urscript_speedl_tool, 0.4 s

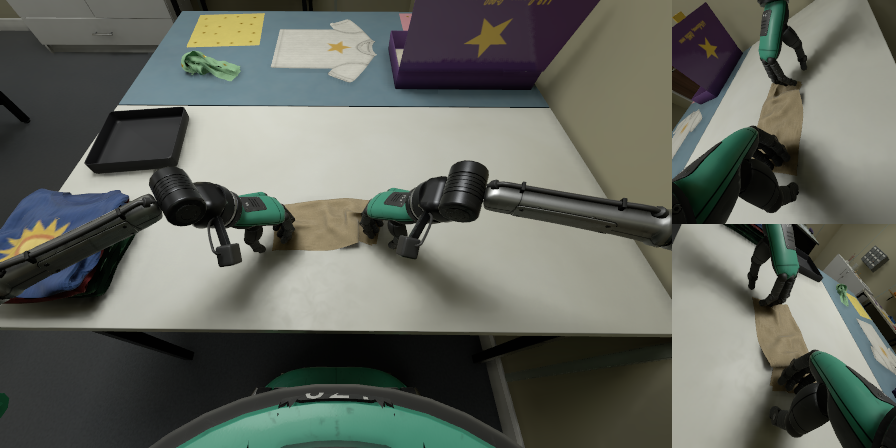R 93 496 285, 8 100 -4, -77 8 63, 31, tips 15 24 124, 21 70 126, 4 70 125, -13 71 122, -28 72 109. L -127 496 275, -7 100 -3, -81 -7 -58, 31, tips 15 -24 124, 21 -70 125, 4 -70 125, -12 -70 122, -27 -72 109. Base. Head 0 51. Camera 1298, 0 84 54, 100 0 0

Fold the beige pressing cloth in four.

speedl(in_tool([0.004, 0.002, 0.014, 0.00, 0.00, 0.00]), a=5) # right
rq_move(172) # right
set_thumb([0.000, 0.000, 0.000]) # right
set_index([0.000, 0.000, 0.000]) # right
set_middle([0.000, 0.000, 0.000]) # right
set_ring([0.000, 0.000, 0.000]) # right
set_little([0.000, 0.000, 0.000]) # right
speedl(in_tool([-0.001, -0.001, 0.014, 0.00, 0.00, 0.00]), a=5) # left
rq_move(171) # left
set_thumb([0.000, 0.000, 0.000]) # left
set_index([0.000, 0.000, 0.000]) # left
set_middle([0.000, 0.000, 0.000]) # left
set_ring([0.000, 0.000, 0.000]) # left
set_little([0.000, 0.000, 0.000]) # left
set_base([0.000, 0.000, 0.000])
set_head([0.00, 0.00])
